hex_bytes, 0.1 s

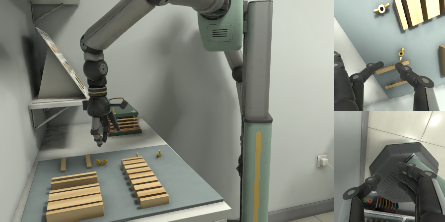R 422 724 1533, -1 100 1, 56 1 -83, 31, tips 0 -25 145, 23 23 146, 0 24 147, -23 23 146. L -226 287 938, 1 100 0, -16 1 -99, 23, tips 0 21 145, 23 -99 132, 0 -20 147, -23 -102 129. Base. Camera 1236, -1 21 98, 100 3 0

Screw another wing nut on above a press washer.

800800800800800800C218008008008008008008008008008008008008158498767FB80282CD03800800800800800800800800800800800800800800800
